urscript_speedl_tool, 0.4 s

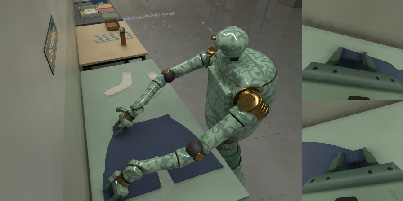R -256 950 887, -69 68 -23, -32 0 95, 60. L -245 953 468, -70 67 -24, -32 0 95, 60. Base. Camera 1791, -2 63 78, 100 3 0

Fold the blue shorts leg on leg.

speedl(in_tool([-0.009, 0.000, 0.009, 0.00, 0.00, 0.00]), a=5) # right
rq_move(116) # right
speedl(in_tool([-0.007, 0.000, 0.004, 0.00, 0.00, 0.00]), a=5) # left
rq_move(116) # left
set_base([0.000, 0.000, 0.000])
